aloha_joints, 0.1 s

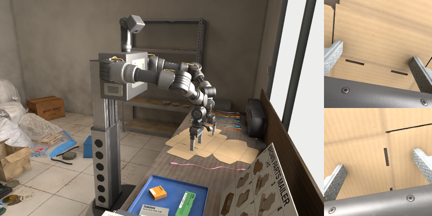R joints 87 2 -123 77 -57 5 3, 533 -65 15, 0 0 -100, -27 -96 0, 110. L joints 86 14 -120 75 -59 4 48, 568 171 15, 0 0 -100, 96 -27 0, 110. Torso joints 834. Base. Camera 637 -1297 611, -25 93 -29, 96 27 3
[1.500, 0.250, -2.100, 1.311, -1.024, 0.071, 0.829, 1.00, 1.516, 0.029, -2.141, 1.336, -1.001, 0.079, 0.044, 1.00, 0.834, 0.000, 0.000, 0.000]

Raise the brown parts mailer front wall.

[1.481, 0.277, -2.067, 1.373, -1.042, 0.018, 0.962, 1.00, 1.517, 0.020, -2.177, 1.273, -0.963, 0.122, -0.106, 1.00, 0.833, 0.000, 0.000, 0.000]
